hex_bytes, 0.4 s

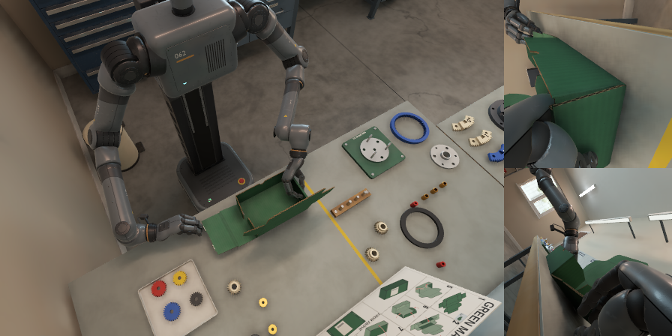R -187 1008 289, 74 67 -7, 65 -68 35, 12, tips 17 33 124, 25 61 125, 6 62 125, -14 62 121. L 202 990 431, 52 58 -63, 83 -19 52, 4, tips 16 -41 120, 25 -63 124, 6 -61 122, -14 -60 121. Base. Camera 1892, 1 88 47, 100 -2 0

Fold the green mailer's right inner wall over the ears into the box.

7CC8098507E58447D0C9C8008008008008008008008008008008008008007F67FC800800800FED80080080080080080080080D7F48008008008018007FC
